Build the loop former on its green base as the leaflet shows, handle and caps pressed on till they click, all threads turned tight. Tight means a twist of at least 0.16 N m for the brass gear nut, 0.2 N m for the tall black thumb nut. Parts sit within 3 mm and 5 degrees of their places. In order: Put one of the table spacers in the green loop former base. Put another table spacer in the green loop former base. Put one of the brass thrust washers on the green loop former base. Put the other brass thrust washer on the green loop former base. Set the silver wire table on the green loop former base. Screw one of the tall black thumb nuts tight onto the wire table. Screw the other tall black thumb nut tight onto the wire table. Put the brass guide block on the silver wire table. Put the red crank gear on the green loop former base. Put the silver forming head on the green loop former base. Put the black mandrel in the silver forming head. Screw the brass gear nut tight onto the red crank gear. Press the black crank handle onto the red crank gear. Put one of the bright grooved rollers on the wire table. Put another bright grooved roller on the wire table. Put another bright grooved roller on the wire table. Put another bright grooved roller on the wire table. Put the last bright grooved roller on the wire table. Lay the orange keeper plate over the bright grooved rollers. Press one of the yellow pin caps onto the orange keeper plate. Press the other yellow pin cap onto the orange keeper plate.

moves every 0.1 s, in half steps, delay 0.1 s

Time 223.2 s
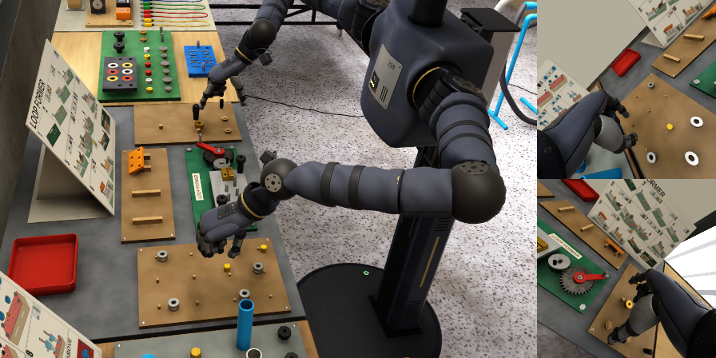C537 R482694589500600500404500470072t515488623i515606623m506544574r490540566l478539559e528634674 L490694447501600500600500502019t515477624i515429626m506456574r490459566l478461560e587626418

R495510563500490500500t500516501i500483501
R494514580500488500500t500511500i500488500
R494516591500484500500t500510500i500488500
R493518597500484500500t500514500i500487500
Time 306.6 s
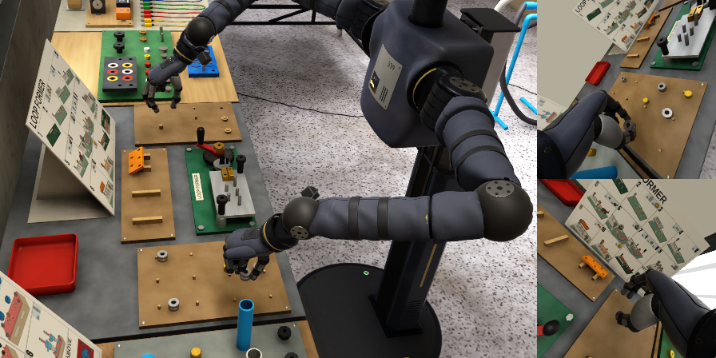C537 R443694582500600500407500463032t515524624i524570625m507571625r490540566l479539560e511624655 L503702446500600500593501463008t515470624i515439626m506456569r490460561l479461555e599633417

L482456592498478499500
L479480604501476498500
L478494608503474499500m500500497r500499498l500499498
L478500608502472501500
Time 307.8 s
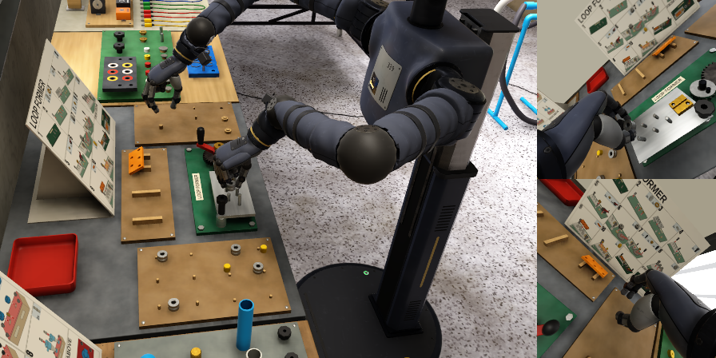C537 R443694582500600500407500463032t515524624i524570625m507571625r490540566l479539560e511624655 L492697508501600500599499512008t515470624i515439626m507455563r490457556l478458551e549625437

L499520508
hold
hold
hold
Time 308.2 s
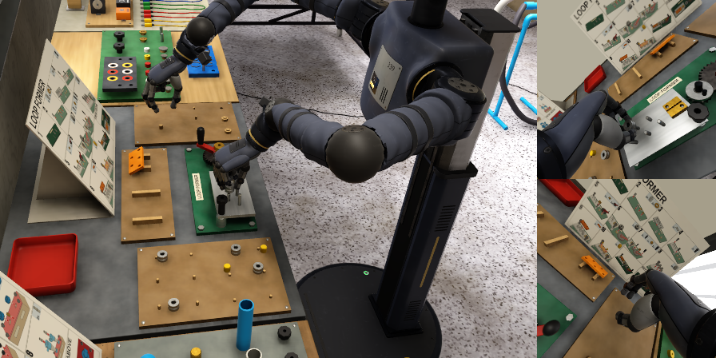C537 R443694582500600500407500463032t515524624i524570625m507571625r490540566l479539560e511624655 L492701509501600500599499514008t515470624i515439626m507455563r490457556l478458551e545627441

L500502500499498502500
L498504499
L498506499
L498506499
L500508500
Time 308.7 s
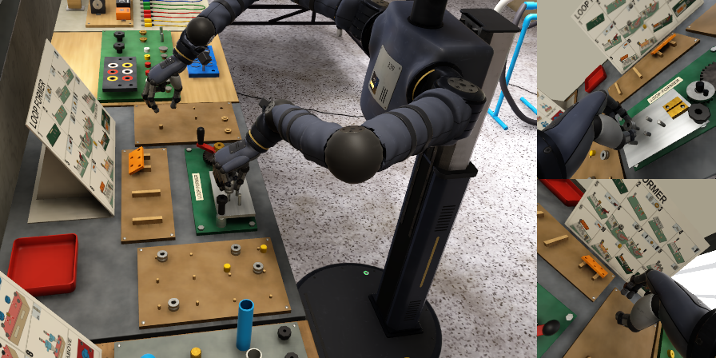C537 R443694582500600500407500463032t515524624i524570625m507571625r490540566l479539560e511624655 L491702509500600500599500515008t515470624i515439626m507455563r490457556l478458551e544628441

L500506500
L500506500
L500506500
L500506500
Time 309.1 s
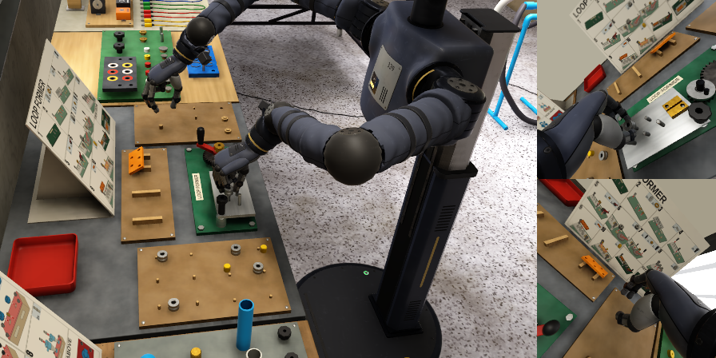C537 R443694582500600500407500463032t515524624i524570625m507571625r490540566l479539560e511624655 L491703509500600500599500515008t515470624i515439626m507455563r490457556l478458551e544629441

L500508500
L502512501
L500514500
L501516498
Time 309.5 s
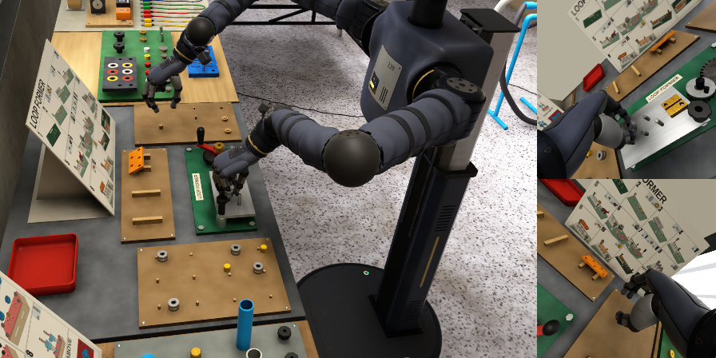C537 R443694582500600500407500463032t515524624i524570625m507571625r490540566l479539560e511624655 L491705509500600500599500515008t515470624i515439626m507455563r490457556l478458551e544630441

L501516498
L500512500
L500508500
hold
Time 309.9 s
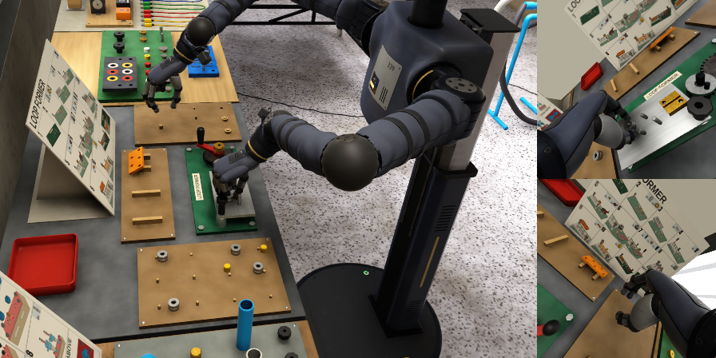C537 R443694582500600500407500463032t515524624i524570625m507571625r490540566l479539560e511624655 L491708509500600500599500515008t515471625i515439626m507455563r490457556l478458551e544632442

hold
Lt501493499i501507498
Lt500498499i500502499
Lt500501500i500499500
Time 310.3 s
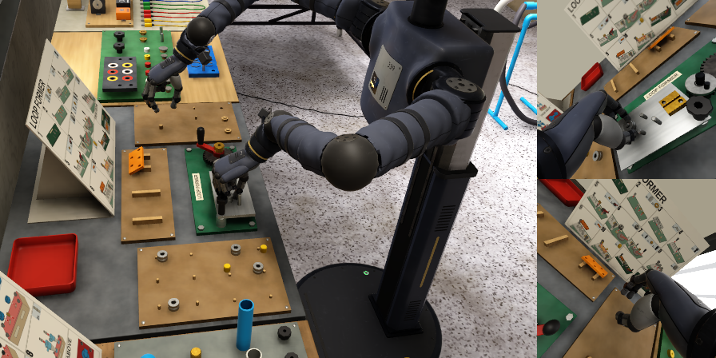C537 R443694582500600500407500463032t515524624i524570625m507571625r490540566l479539560e511624655 L491708509499600499599501515009t515471625i515439626m507455563r490457555l478458551e543632442

Lt500502500i500498500
Lt500503500i499497500
Lt500504500i499496500
Lt500506500i499491500m500502503r500502505l500502504
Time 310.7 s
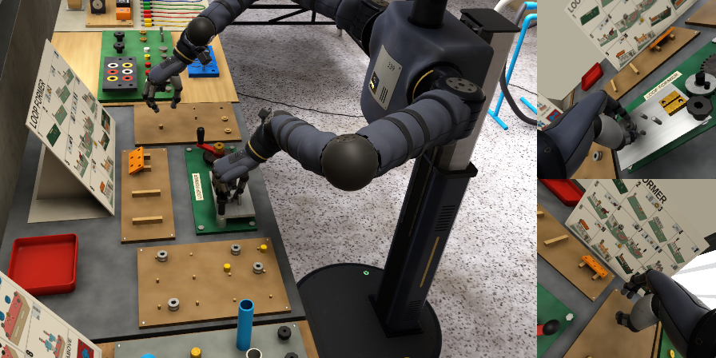C537 R443694582500600500407500463032t515524624i524570625m507571625r490540566l479539560e511624655 L491708509499600499599501515012t515473625i515437626m507455563r490457555l478458551e543632442

Lt500503500i500493500m500501503l500501503
Lm500501508r500502509l501502506
Lr500501508l500500503
Li500501500m500500506r500501507l500500503
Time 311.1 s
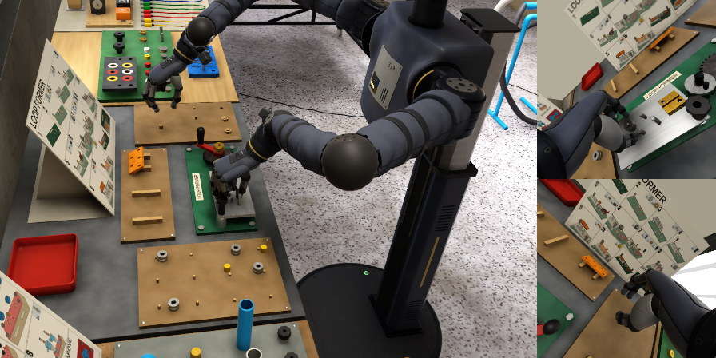C537 R443693582500600500407500463032t515524624i524570625m507571625r490540566l479539560e511624655 L492708510499600499599501515020t515478625i515429626m507456567r490459560l478460554e543632442

Lm500500502r500500508l500500502
Lm500500502r499499507
L500504496501498498500i500500499m499500502l501501502
L500502496
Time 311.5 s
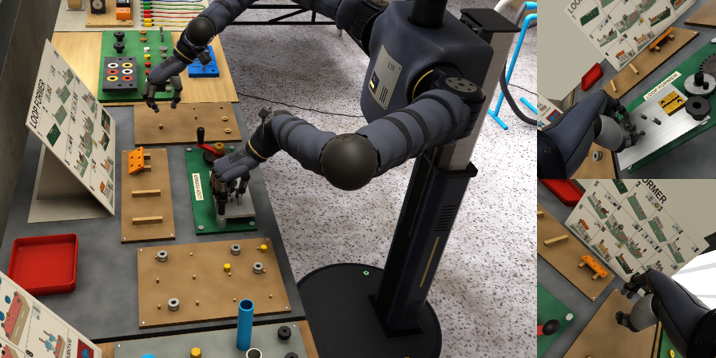C537 R443694582500600500407500463032t515524624i524570625m507571625r490540566l479539560e511624655 L491708510499600499599501515019t515478625i515429626m507457572r490461569l478460558e543632442

L500484496r500498501
L498462490503502499500m500500501e514472487
L492442473503508499500r500499498e531458474
L486438451503512499500r500500497e550458460
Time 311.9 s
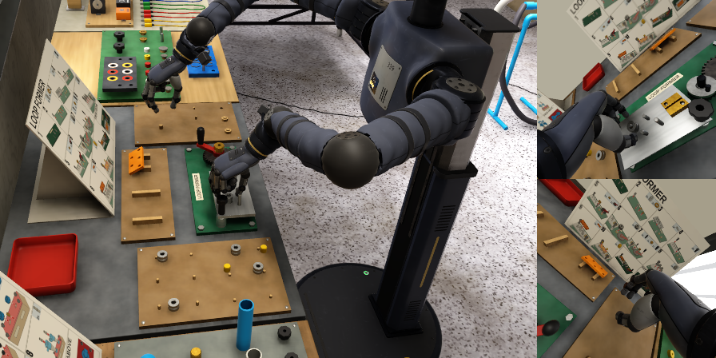C537 R443694582500600500407500463032t515524624i524570625m507571625r490540566l479539560e511624655 L491704509500600499599500515020t515478625i515429625m506457574r489459571l479461559e544630441

L480454424502518501500e567474450
L475476407500524500500r500500498e574486449
L472490397500526500500r500500498
L472498397500526500500
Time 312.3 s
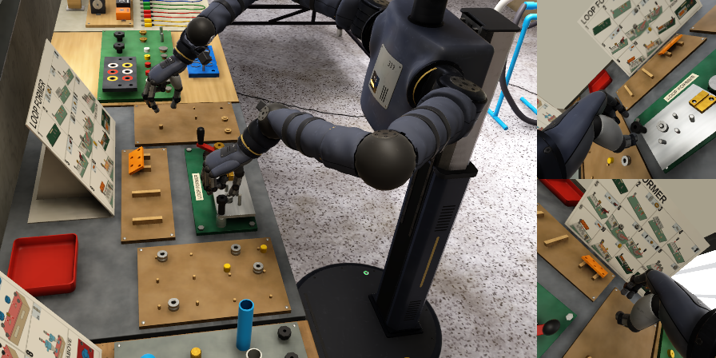C537 R443694582500600500407500463032t515524624i524570625m507571625r490540566l479539560e511624655 L487695494500600500600500502020t515478625i515429625m506457574r490459568l479461559e557624431

L472498399500526500500
L472500399500526500500r501501499
L471500396500526500500
L471500396500526500500r500501499
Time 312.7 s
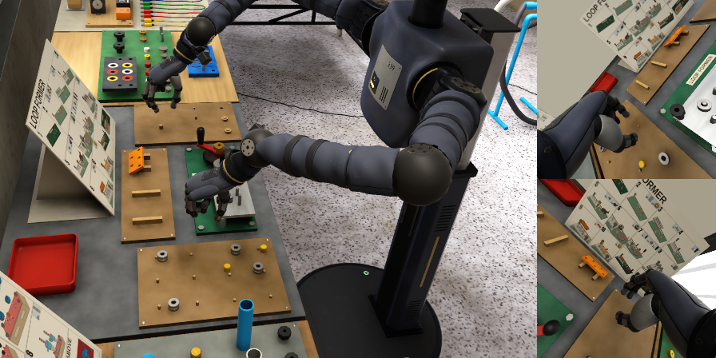C537 R443693582500600500407500463032t515524624i524570625m507571625r490540566l479539560e511624655 L481694473501600500599500483020t515478625i515429625m506457574r490459567l479461559e569624425

L472500399499526502500
L473506399499526502500e496522498
L474518404500526500500e488528503
L474532413500524500500e475538509
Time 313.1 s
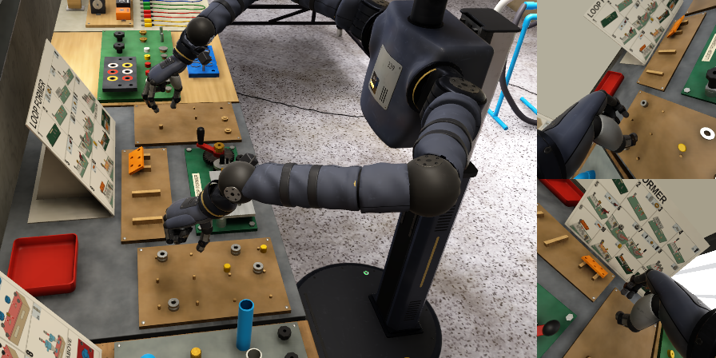C537 R443693582500600500407500463032t515524624i524570625m507571625r490540566l479539560e511624655 L474695451500600500594500466020t515478625i515429625m506457574r490460566l479461559e571628423

L481552433498518499500e474540511
L488562456497512501500
L493556480
L499544491499502502500
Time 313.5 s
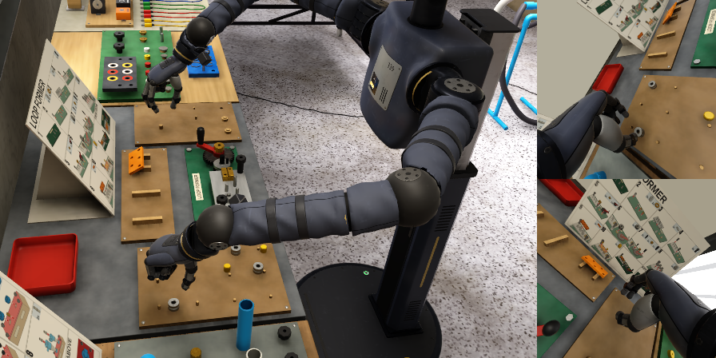C537 R443694582500600500407500463032t515524624i524570625m507571625r490540566l479539560e511624655 L470705436501600500588500453020t515478625i515429625m506457574r490460566l479461559e566636425

L501524498
L500508500500500500500
hold
hold
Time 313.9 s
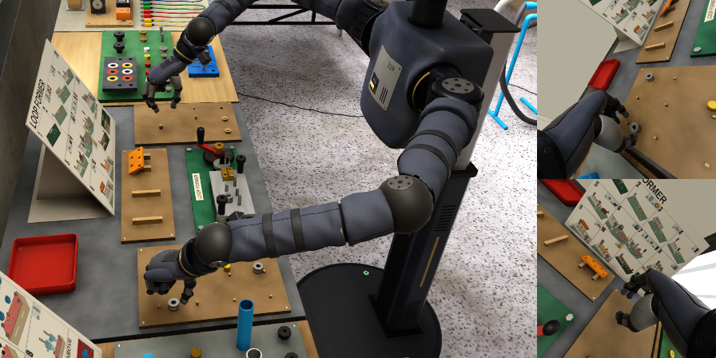C537 R443693582500600500407500463032t515524624i524570625m507571625r490540566l479539560e511624655 L469711435500600500588500452020t515478625i515429625m506457574r490460566l479461559e564640426

L501508498
L502518496
L501524498
L500524500
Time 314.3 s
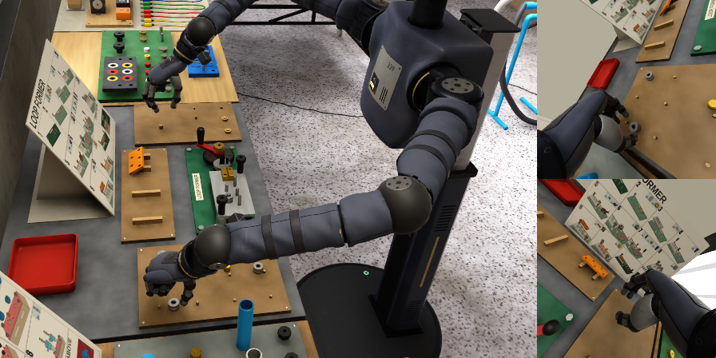C537 R443694582500600500407500463032t515524624i524570625m507571625r490540566l479539560e511624655 L469712435500600500588500452020t515478625i515429625m506457574r490460566l479461559e564641426

L500520500
L500516500
L500510500
hold
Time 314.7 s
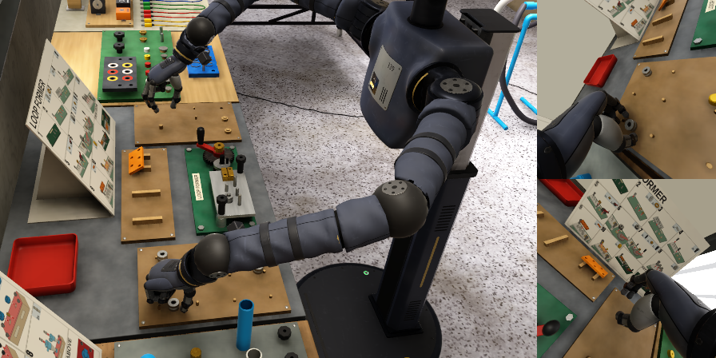C537 R443694582500600500407500463032t515524624i524570625m507571625r490540566l479539560e511624655 L469717434500600500588500452020t515478625i515429625m506457574r490460566l479461559e564643427

hold
hold
Lt500494500i500504500
hold
Lt500494500i500504500
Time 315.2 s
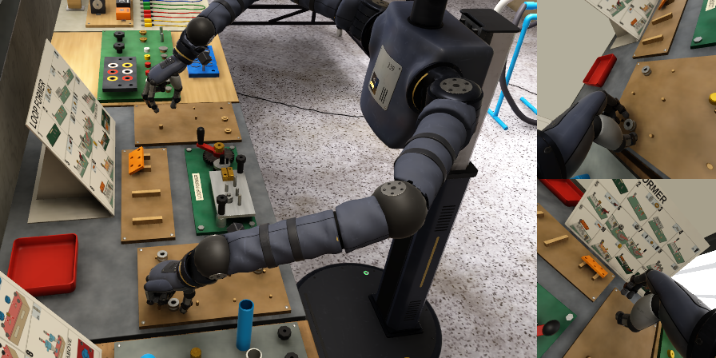C537 R443694582500600500407500463032t515524624i524570625m507571625r490540566l479539560e511624655 L469717434500600500588500452016t515475625i515430625m506457574r490460566l479461559e563644427

Lt500495500i500504500
Lt500495500i500504500
Lt500495500i500504500
Lt500499500i500501500
